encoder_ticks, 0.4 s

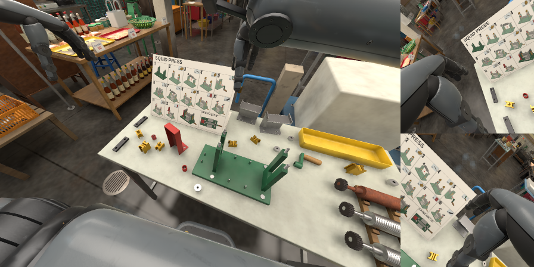R joints 103 56 -63 121 81 -94 85, 496 8 1135, 0 0 -100, 100 5 0, 96, tips 17 -10 123, 29 103 124, 6 104 125, -18 104 121. L joints -22 85 67 123 97 -97 25, 395 436 1159, 0 0 -100, -100 0 0, 96, tips 17 13 122, 29 -106 123, 6 -107 125, -18 -107 121. Torso joints 562. Base. Head 14 50. Camera 125 20 1313, 62 16 -77, 25 -97 0
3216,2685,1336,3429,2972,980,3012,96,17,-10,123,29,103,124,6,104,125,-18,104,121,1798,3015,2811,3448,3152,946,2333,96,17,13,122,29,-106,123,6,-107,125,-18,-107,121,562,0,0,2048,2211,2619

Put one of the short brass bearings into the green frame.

3122,2760,1375,3467,2972,1110,2809,60,17,9,124,27,82,125,6,83,125,-16,83,121,1798,3014,2812,3448,3152,946,2332,96,17,13,122,29,-106,123,6,-107,125,-18,-107,121,562,0,0,2048,2211,2619
